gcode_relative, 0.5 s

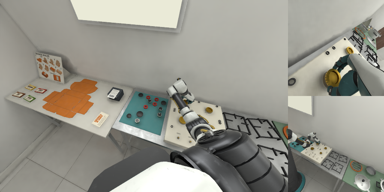R 362 -580 102, 0 1 -100, -49 -87 -1, 43, tips 15 16 124, 24 74 125, 6 73 125, -10 43 56, -22 41 51. Base. Head -26 49. Camera 61 -40 760, 59 -28 -75, -44 -90 0

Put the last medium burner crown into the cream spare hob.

G91 G1 X-2.3 Y0.7 Z-8.5 A-0.6 B-0.1 C1.4 S27.9
